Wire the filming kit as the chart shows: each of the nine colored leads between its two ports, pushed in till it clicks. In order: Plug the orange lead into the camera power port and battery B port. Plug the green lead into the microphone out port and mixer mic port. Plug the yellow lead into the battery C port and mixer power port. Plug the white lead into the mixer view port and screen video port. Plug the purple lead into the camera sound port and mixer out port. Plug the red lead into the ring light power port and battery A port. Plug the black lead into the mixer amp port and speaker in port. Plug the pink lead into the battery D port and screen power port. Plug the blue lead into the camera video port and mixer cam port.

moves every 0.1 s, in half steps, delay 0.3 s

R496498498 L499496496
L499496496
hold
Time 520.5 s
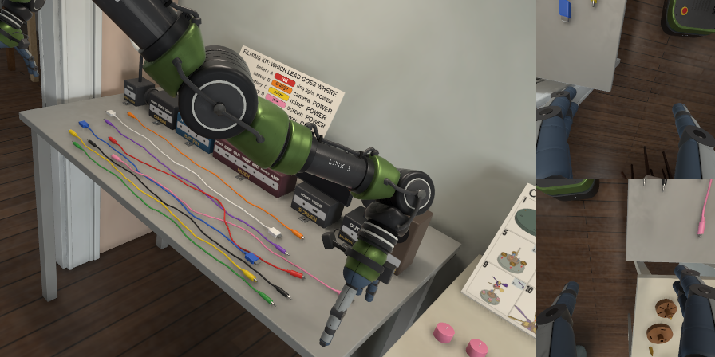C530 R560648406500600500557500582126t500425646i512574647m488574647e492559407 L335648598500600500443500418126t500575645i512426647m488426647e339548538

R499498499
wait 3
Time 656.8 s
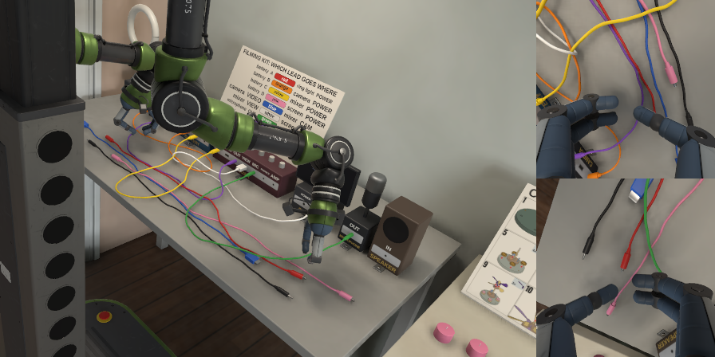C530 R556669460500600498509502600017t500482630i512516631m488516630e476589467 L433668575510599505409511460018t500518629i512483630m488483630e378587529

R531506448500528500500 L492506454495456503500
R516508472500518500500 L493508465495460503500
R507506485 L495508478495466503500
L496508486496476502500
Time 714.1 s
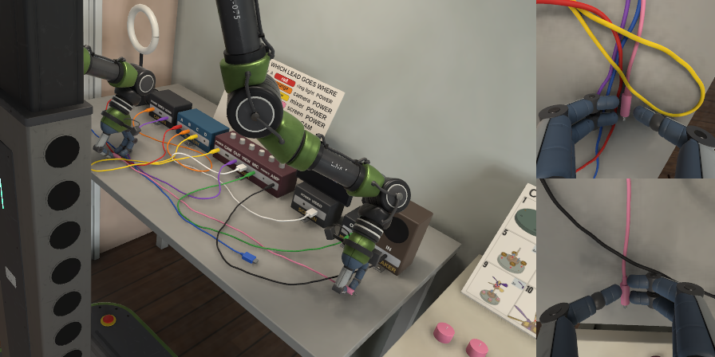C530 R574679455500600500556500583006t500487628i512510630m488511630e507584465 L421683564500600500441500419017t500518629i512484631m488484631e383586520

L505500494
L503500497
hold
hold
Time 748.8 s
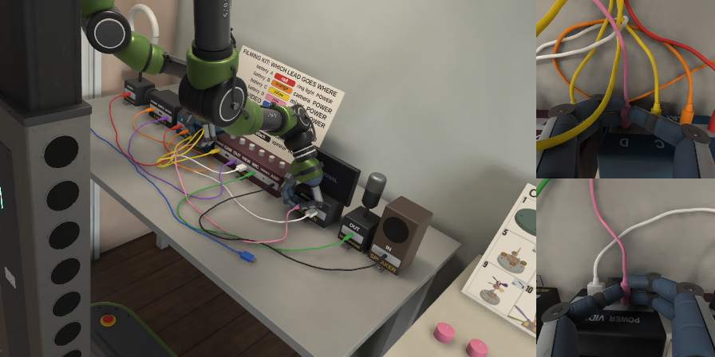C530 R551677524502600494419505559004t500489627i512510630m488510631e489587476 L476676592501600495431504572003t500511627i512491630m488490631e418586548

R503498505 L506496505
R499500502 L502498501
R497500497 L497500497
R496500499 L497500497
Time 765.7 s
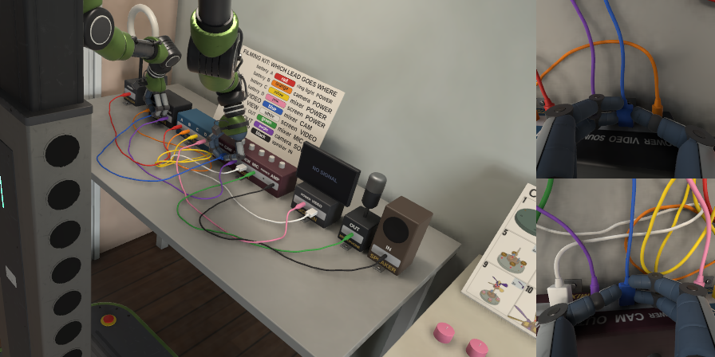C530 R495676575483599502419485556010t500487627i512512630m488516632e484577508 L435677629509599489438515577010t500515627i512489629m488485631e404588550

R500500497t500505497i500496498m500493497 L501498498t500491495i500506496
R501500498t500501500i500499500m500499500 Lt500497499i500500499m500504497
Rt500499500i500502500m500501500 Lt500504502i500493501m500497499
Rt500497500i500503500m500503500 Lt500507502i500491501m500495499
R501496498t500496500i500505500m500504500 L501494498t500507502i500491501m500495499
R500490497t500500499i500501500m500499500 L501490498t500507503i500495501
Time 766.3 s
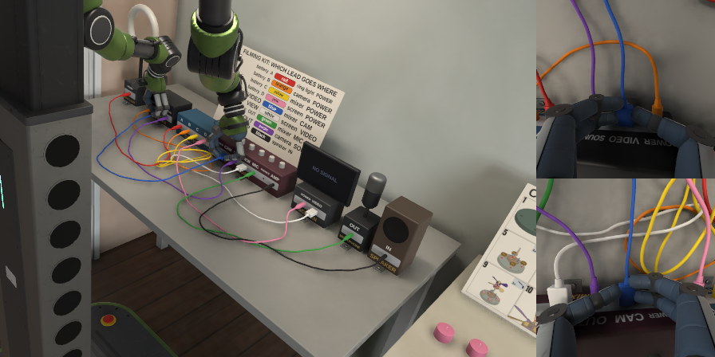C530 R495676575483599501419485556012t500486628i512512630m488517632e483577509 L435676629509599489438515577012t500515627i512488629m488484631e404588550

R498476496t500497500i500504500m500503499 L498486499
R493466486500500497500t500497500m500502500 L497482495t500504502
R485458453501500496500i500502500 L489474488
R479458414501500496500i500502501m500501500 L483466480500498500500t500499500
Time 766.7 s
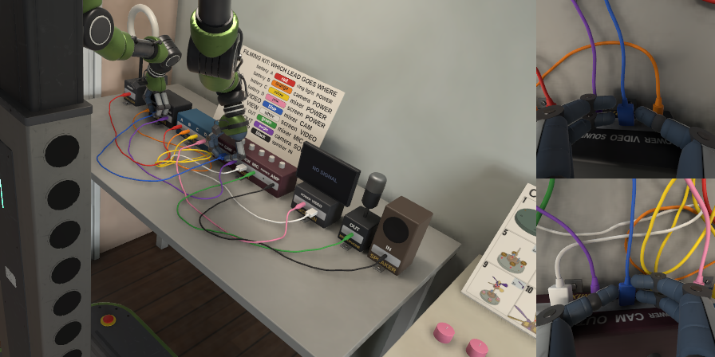C530 R495675575483599501419485556017t500483627i512515630m488519632e483578507 L435675629509599489438514577026t500522630i512479631m488479630e404588550

R496468387501500496500t500499501i500502501m500500499 L475466471502490501500t500498499
R524480379501500496500t500499502m500499499 L473470464502478501500
R561494387500502494500 L470480461502468501500t500498499m500501500
R587500400500502494500i500501500 L467486462500460503500
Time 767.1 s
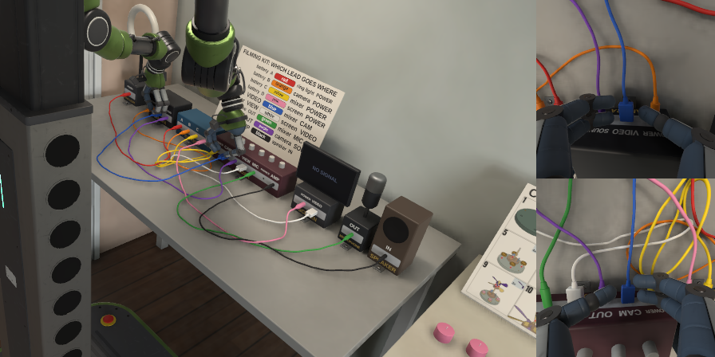C530 R493669564485599502418487556022t500480628i512518630m488521632e481585491 L433671627510599489437514576027t500523630i512479631m488479630e401588545

R603502409500502494500 L467492462500456503500
R608502413500500494500 L465492460499454502500
R608502413501500493500 L464492459499454502500
R606502412501500493500 L464490459500454503500
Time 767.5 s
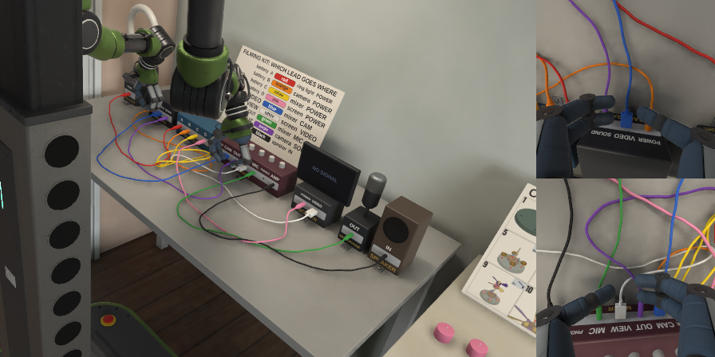C530 R503668549488599502419489557024t500479629i512519630m488521631e481588474 L428668622510599492424513564025t500522630i512479631m488480630e398589539

R607502410501500493500 L464490459500454503500
R609504411501500493500 L464490459500456503500
R609504411499500492500 L465490460500456503500
R609504414499502492500 L465490460500454503500
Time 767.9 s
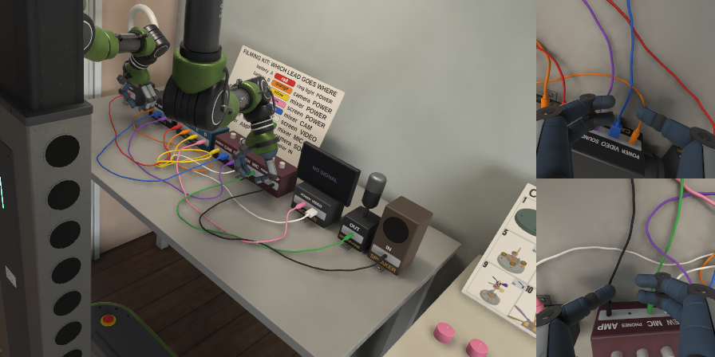C530 R522668534490599503418490557024t500479629i512520630m488521631e480589465 L423667615511599495410513541025t500522630i512479631m488480630e396589534

R611504421499502492500 L465488460500454503500
R611506434501500493500 L465488460499454502500
R598516473 L465490460499456502500
R582526512 L465490460499454502500
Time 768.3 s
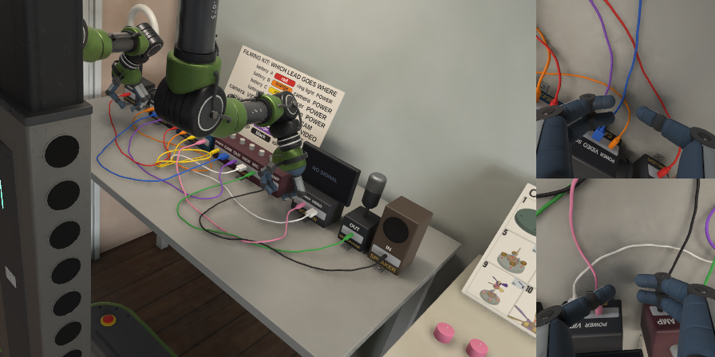C530 R540669520494600503418493557024t500479629i512520630m488521631e479589463 L417665609511599498402511516025t500522630i512479631m488480630e394588529

R552534528 L467490462499454504500
R527532520 L472490468500456503500
R508524509 L477494475500460503500
R502516501 L484496481499466502500
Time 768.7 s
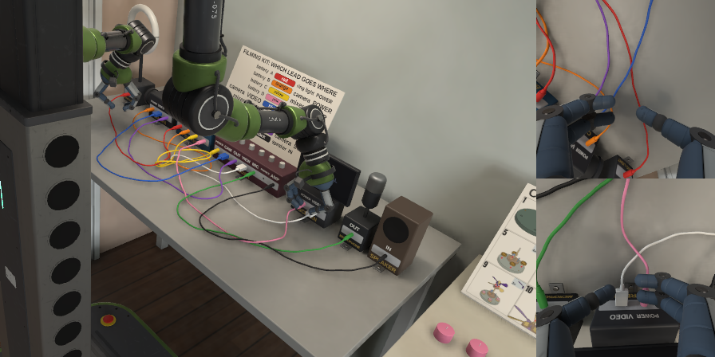C530 R557673517496600503418494557024t500479629i512520630m488520631e486588469 L410663601510599501402510486025t500522630i512479631m488480630e392588524

L491496489499476502500
hold
R498504499
L500500500
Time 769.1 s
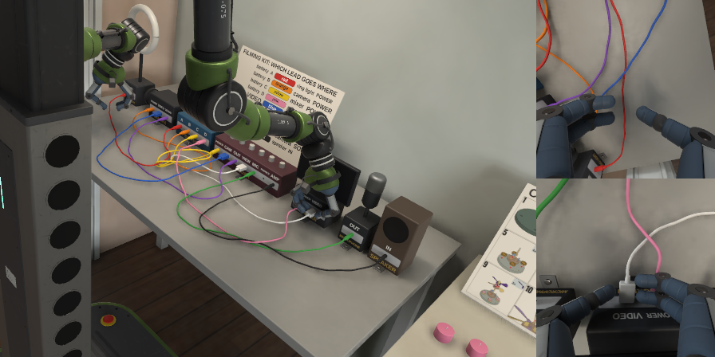C530 R559676518496600504418495557023t500479629i512520630m488520630e488588471 L407662598508600503407509465025t500522630i512479631m488480630e392587522

hold
hold
hold
R497504497
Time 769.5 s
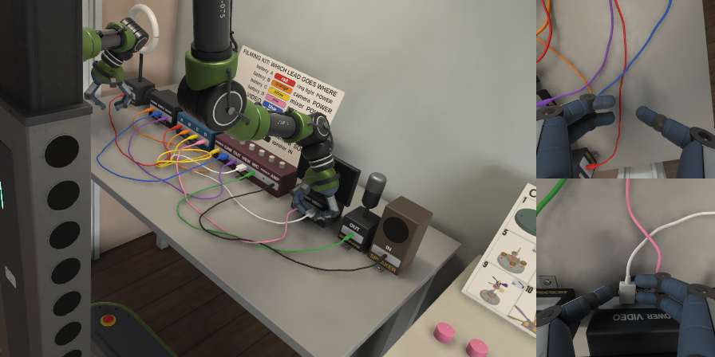C530 R559676518496600504418495557023t500479629i512520630m488519630e488588471 L407662598508600503407508464025t500522630i512479631m488480630e392587523

hold
Rt500504500i500496500m500497501
Rt500505500i500495500m500496501
R498504499t500505500
Rt500505500i500495500m500501500
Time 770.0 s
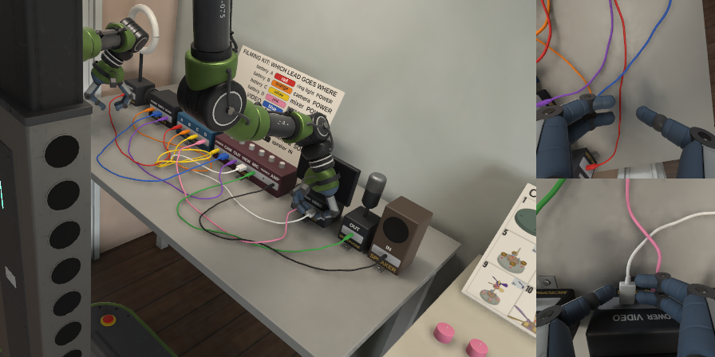C530 R559676518496600504418494557020t500481629i512518630m488518630e488588471 L407662598508600503407508464025t500522630i512479631m488480630e392587523

Rt500501500i500495500
Rt500499500i500495500
Ri500495500
R500502503t500505498i500498499m500498500
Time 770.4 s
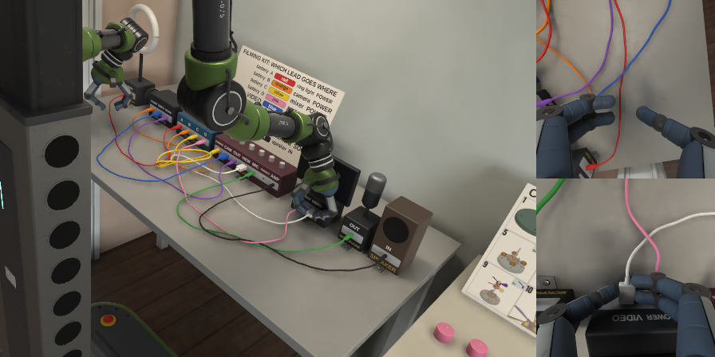C530 R559676518496600504418494557014t500485630i512513631m488518630e488588471 L407662598508600503407508464025t500522630i512479631m488480630e392587523

R502500504t500512493i500494496m500493498
R505500507t500518488i500489493m500488495
R508500509t500518487i500487491m500487494
R509500511t500517489i500486492
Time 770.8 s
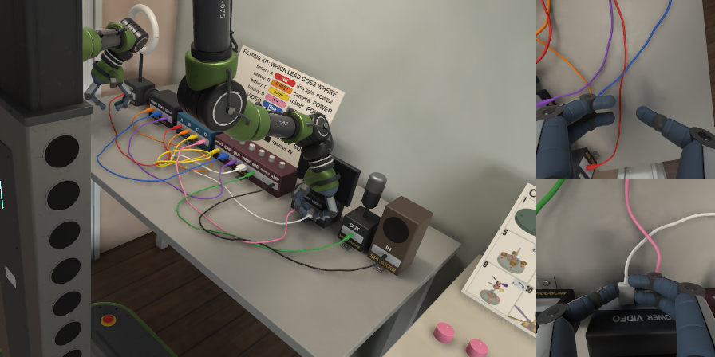C530 R559676518496600504418494557012t500486629i512512631m488517629e488588471 L407662598508600503407508464025t500522630i512479631m488480630e392587523

R511500512
R511498512t500515490
hold
R510496513
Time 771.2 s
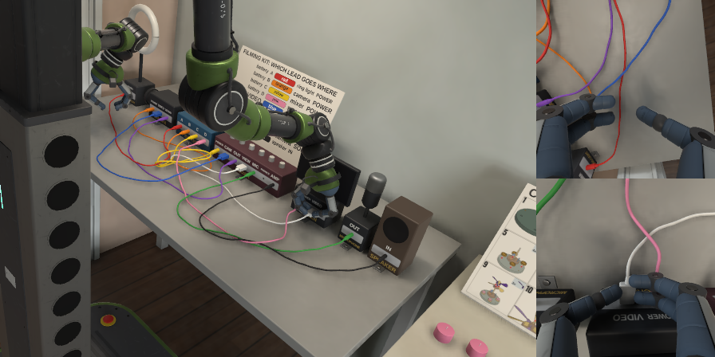C530 R559676518495600504418494557010t500487628i512512630m488517629e489588472 L407662598508600503407509464025t500522630i512479631m488480630e392587523

hold
hold
R508500512
R506500508
R503502505
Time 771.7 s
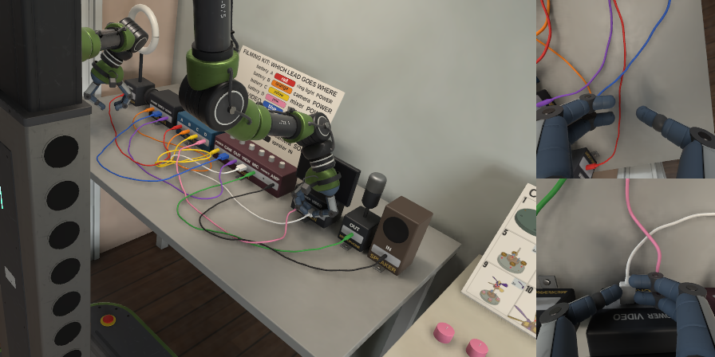C530 R559676518495600503418494557010t500487628i512512630m488517629e489588472 L407662598508600503407509464025t500522630i512479631m488480630e392587523

R499502502
R497502497
hold
hold
hold
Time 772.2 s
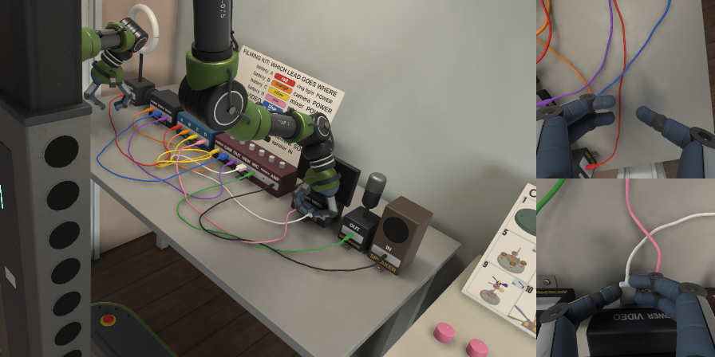C530 R559676518496600504418494557010t500487628i512512630m488517629e488588472 L407662598508600503407508464025t500522630i512479631m488480630e392587523

hold
R497502500t500508496i500492496m500493497 L511500493500510497500t500499500i500501500
R499502502t500499500i500499500m500499500 L527502489501522496500t500496498i500503499m500503499
Rt500499500i500501500m500501500 L556506480500534494500t500497500i500503500m500503500
Rt500498499i500503500m500503500 L581508472499542492500t500497498i500503499m500502499
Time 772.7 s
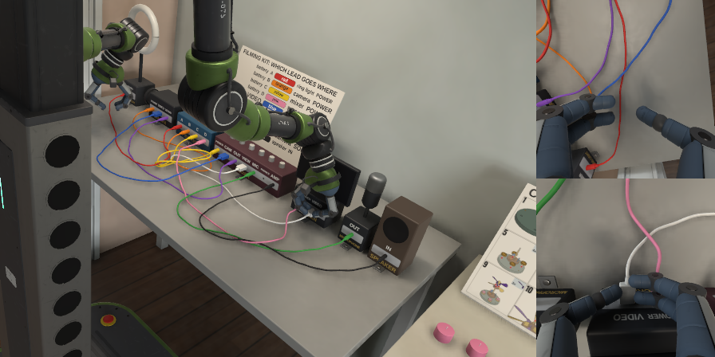C530 R559676518496600504418494557010t500487628i512512630m488517629e488588471 L407662598508600503407508464025t500521630i512479631m488480630e392587523

R500498500t500497499i500505500m500504500 L599510466499546492500t500492496i500506497m500506498
R500492500t500497499i500505500m500505500 L605510463499546492500t500499500i500501500m500501500
R498486499t500497500i500505500 L608510462498546490500t500496499i500504499m500504499
R495480496i500504500 L608510462498546490500t500502502i500500501m500500501
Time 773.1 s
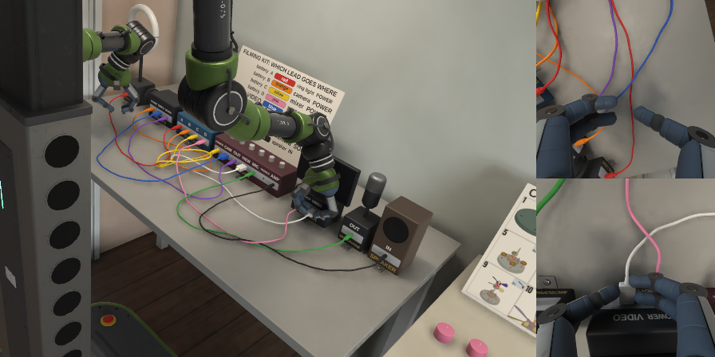C530 R559676518496600504418495557015t500484628i512514630m488519629e488588472 L420663594512599500402512486016t500517627i512483630m488483629e389587523

R486472488m500499500 L608510463498548490500t500502502i500499501m500499501
R478464479500504500500t500498501i500503501m500497501 L608510463499548489500
R473466470500512500500 L609510464499546489500i500499501m500499501
R468472463500524500500t500498502m500499501 L609510464498546490500
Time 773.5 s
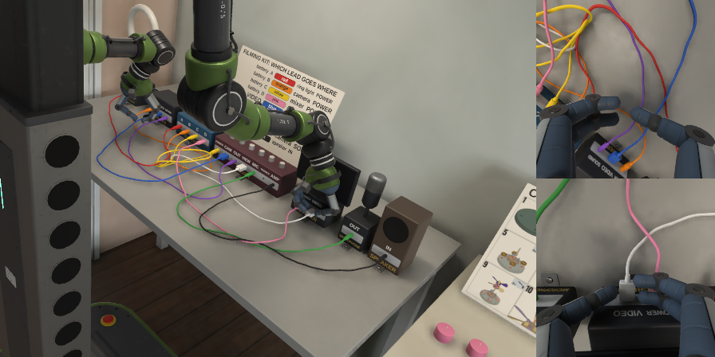C530 R558674518496600503418495557022t500481628i512519630m488523629e486588470 L438665588516599496402516513013t500515628i512485630m488485630e388588528

R464482459502536501500 L609510464498546490500
R462486458502544501500t500499501 L609510464498546490500
R461490456502548501500 L609510464498546490500
R459490455502548501500 L606510467498546490500
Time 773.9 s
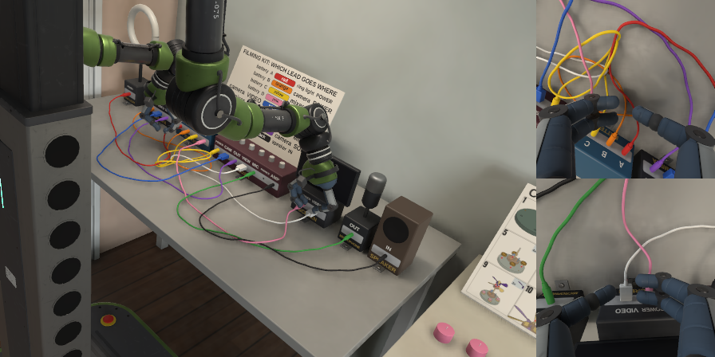C530 R554669513497600504423495564024t500479629i512521631m488520630e481589465 L454667583518598491409520536016t500517629i512484630m488484630e392588534

R459490455502548501500 L607510478499542492500
R459490455502550501500 L602512494499536492500
R460490458499550502500 L586520515500524494500
R460490458499550502500 L565530531
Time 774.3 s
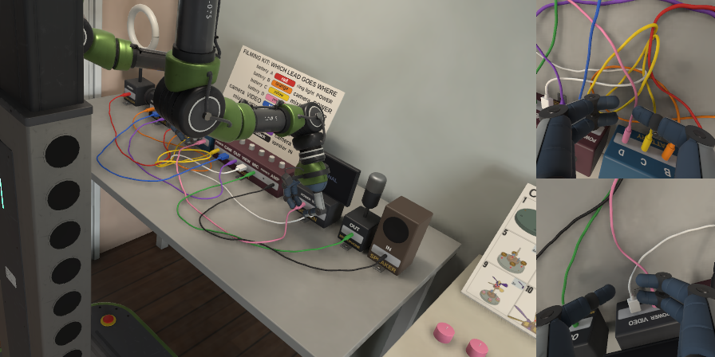C530 R547667505498600506446494584025t500479630i512521631m488520630e476589461 L475669576520597484425525561016t500517629i512484630m488484631e401589539

R460488458502548501500 L538532529
R458488457502550501500 L517530520
R459486455502550501500 L504522508
R459486455502550501500 L499514502
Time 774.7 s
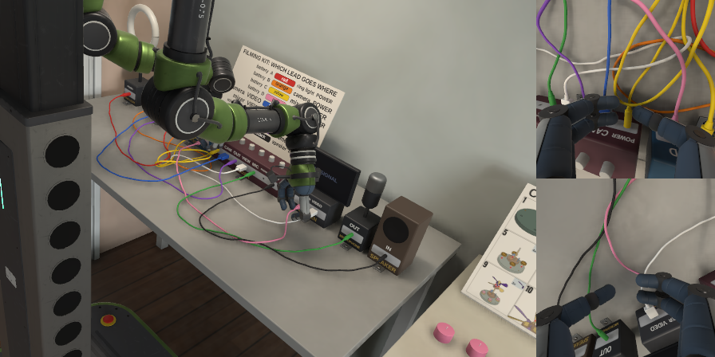C530 R540665498499600507473493596025t500479630i512521631m488520630e471588457 L488674580520596482432527568016t500517629i512484630m488484631e414587545

R463488461502548501500
R467492464500548503500 L498504499
R477494475500544503500
R483496483499538502500
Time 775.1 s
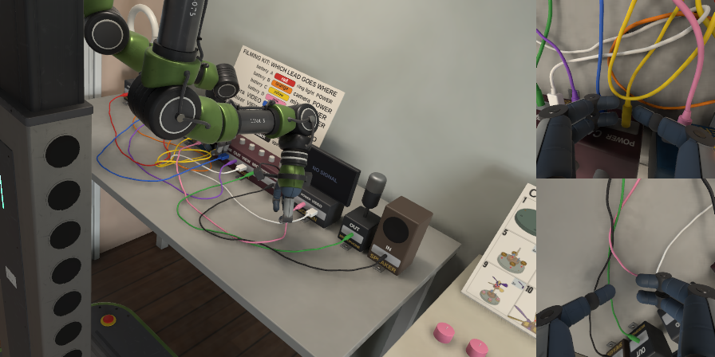C530 R534663491501600508502492600025t500479630i512521631m488520630e466587454 L489677581520596482432527568016t500517629i512484630m488484630e416586546

R491496489500526500500
Lm500499501
hold
hold
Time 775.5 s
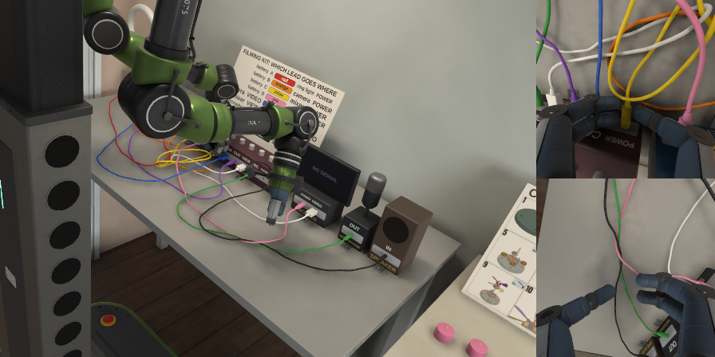C530 R531662487502600508525492596025t500479630i512521631m488520630e464587453 L489677581521596482432527568015t500517629i512484630m488485630e416586546

Lm500499502
L497502497
Lm500498502
Lt500496500i500504500m500503501
L498502499t500495500i500505500m500505500
Li500505500
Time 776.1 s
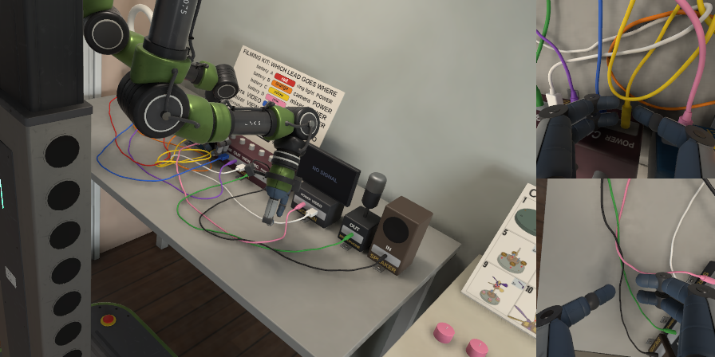C530 R531662487502600508527492596025t500479630i512521631m488520630e463587453 L489677581521596482432528568015t500517629i512484630m488485630e416586546

Lt500501500i500505500m500505500
Li500505500m500499500
Lt500501500i500505500m500499500
Li500505500
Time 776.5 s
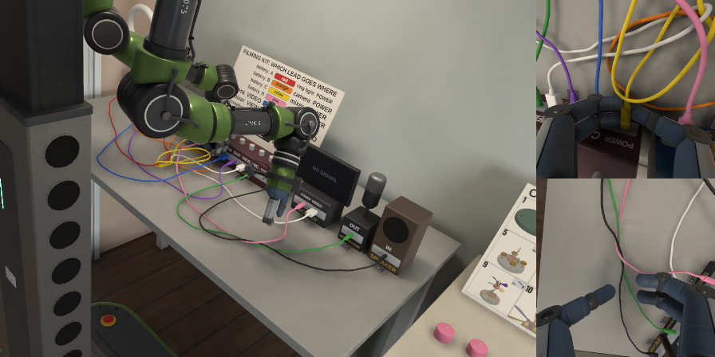C530 R531662487502600508527492596025t500479630i512521631m488520630e463587453 L489677581521596482432527568008t500514630i512488631m488488630e416586546

L502500501i500506500
L503498503t500497498i500503498m500502499
L505498507t500489494i500508495m500507497
L506498508t500483488i500512491m500512494
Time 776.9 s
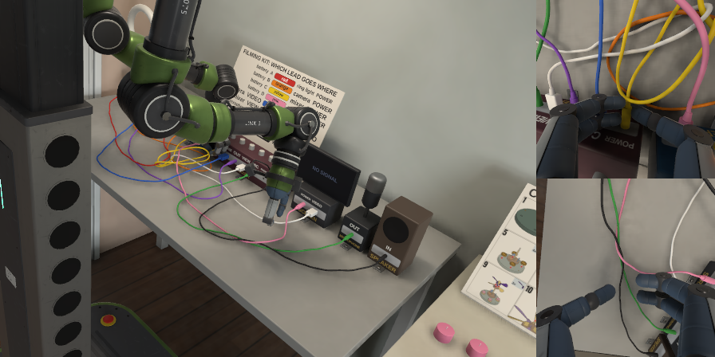C530 R531662487502600508527492596025t500479630i512521631m488520630e463587453 L489677581520596482432527568008t500515630i512492632m488489630e416586546

L509496511t500482487i500514490m500513493
L511496512i500514491
L511494512t500484489
hold
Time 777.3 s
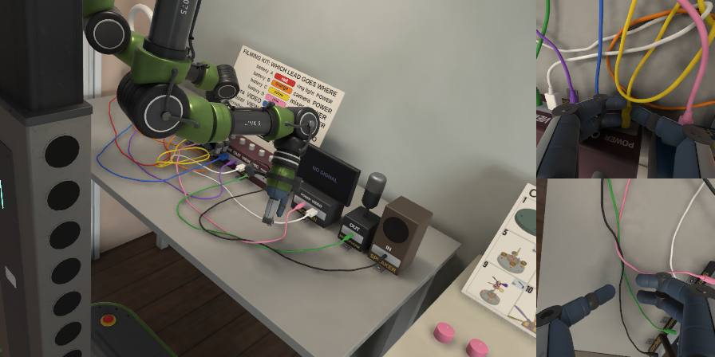C530 R531662487502600508527492596025t500479630i512521631m488520630e463587453 L489677581520596481432527568004t500512628i512493630m488490629e417586547

hold
R500500503 L511494509
L508494506
L505496504
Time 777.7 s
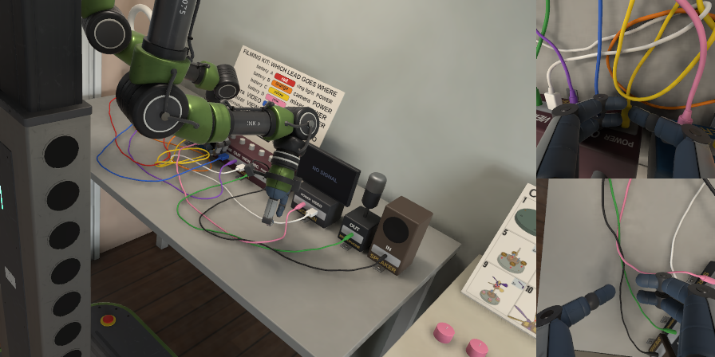C530 R530662487502600508527491596025t500479630i512521631m488520630e463587453 L489677581520596481432527568003t500511627i512493630m488490630e417586547

L501498498
L498500496t500487492i500513493m500511494
Lt500489494i500511494m500509495
Lt500491495i500509495m500507496
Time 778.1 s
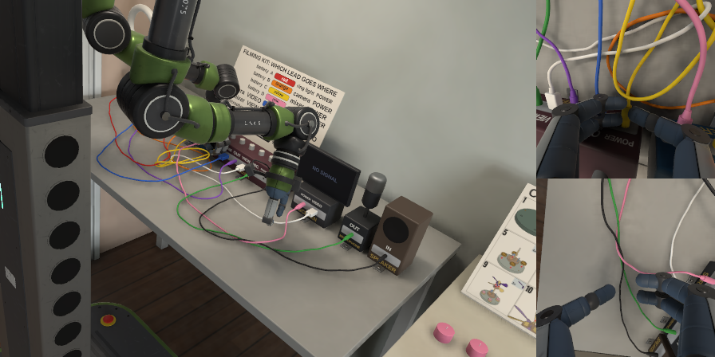C530 R531662487502600508527492596025t500479630i512521631m488520630e464587453 L489677581520596482432527568003t500511627i512493630m488490630e417586546

Lt500494497i500507496m500505497
Lt500496498i500505497m500503498
Lt500498500i500503498m500502499
hold
R498476499507496495500 Lt500498500i500502499m500501500
R497434497514492486500 L498502499t500501500i500498499m500498500
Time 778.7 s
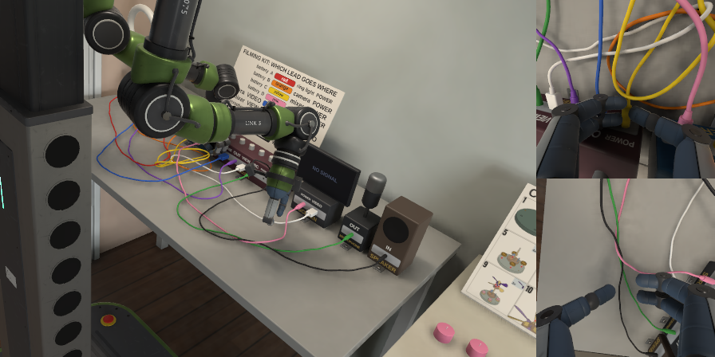C530 R531662487502600508527492596025t500479630i512521631m488520630e464587453 L489677581520596482432527568005t500513628i512492631m488490630e416586546

R495418496519492484500 Lt500504501i500493500m500495501
R495438496513494488500 L498500499t500504501i500492499m500494500
L498498499t500504501i500493500m500494501
L500492500m500495501
L498484499t500505500i500494500m500492501
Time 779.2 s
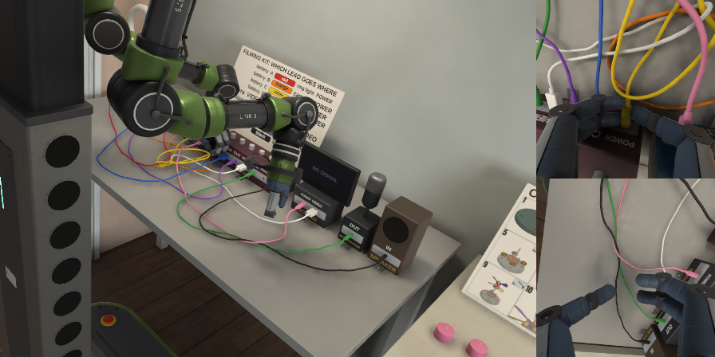C530 R530652487509598516522482596025t500479630i512521631m488520630e456585449 L489677581520596482432527568012t500516629i512487631m488487630e416586546

L494474495
L473460488i500497500m500497500
L446442480
L418436473m500501500
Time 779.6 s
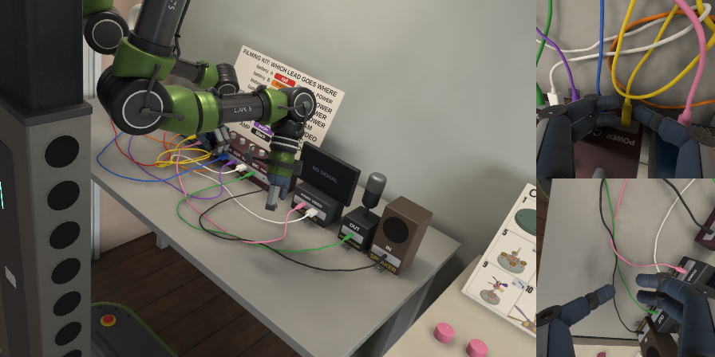C530 R531651487510598517522481596025t500479630i512521631m488520630e456585449 L489676581520596482432527568021t500520629i512482631m488480631e415587546

L400440470
L389448467
L385454469
L384454467
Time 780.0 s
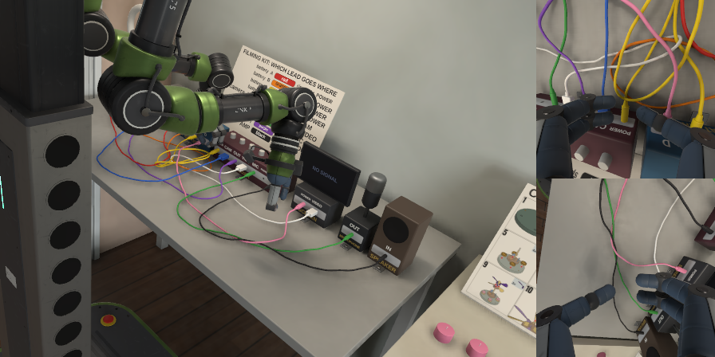C530 R530651487510598517522481596025t500479630i512521631m488520630e456585449 L478665577521596482432527568025t500522629i512480630m488479631e402589540

L384454467
L388458468
L397462470
L418468476
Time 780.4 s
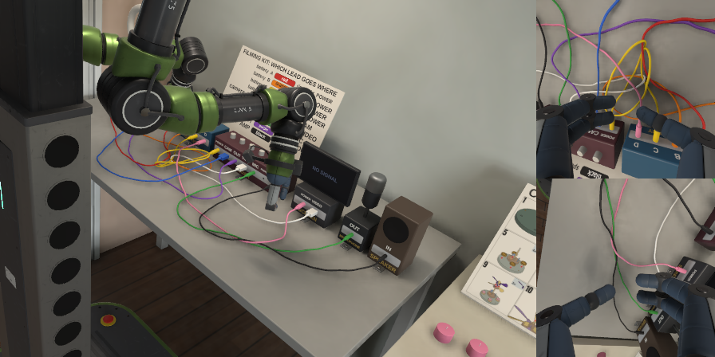C530 R531651487510598517522481596025t500479630i512521631m488520630e456585449 L458657572521596482432527568025t500522629i512480630m488479631e383587530

L442476482
L465486489
L483494496
hold
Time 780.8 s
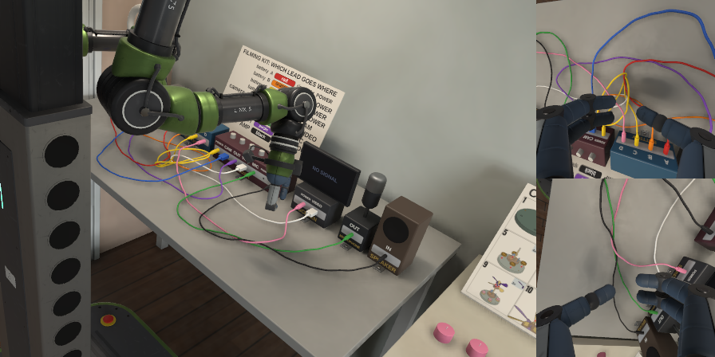C530 R530651487510598517522481596025t500479630i512521631m488520630e456585449 L445652568521596482432527568025t500522629i512480630m488479631e371583521

hold
hold
hold
L498500499
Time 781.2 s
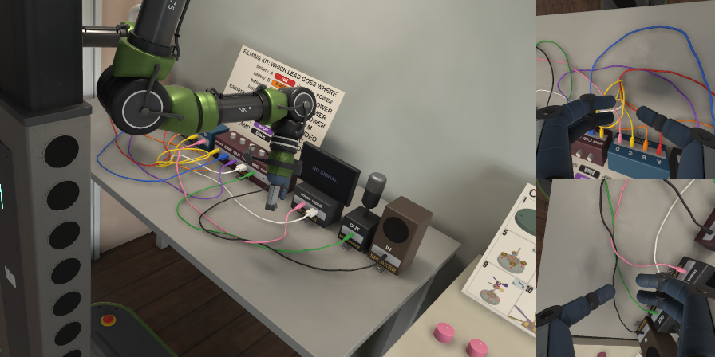C530 R530651487510598517522481596025t500479630i512521631m488520630e456585449 L441651567520596482432527568025t500522629i512480630m488479631e369583520

L497500500
hold
hold
hold
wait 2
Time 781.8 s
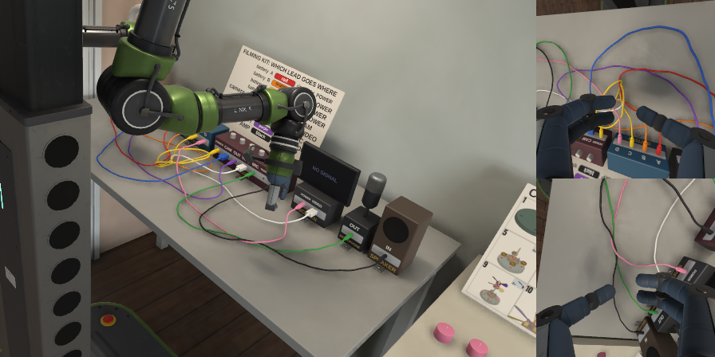C530 R530651487510598517522481596025t500479630i512521631m488520630e456585449 L441651567520596482432527568025t500522629i512480630m488479631e369583520

hold
hold
hold
hold
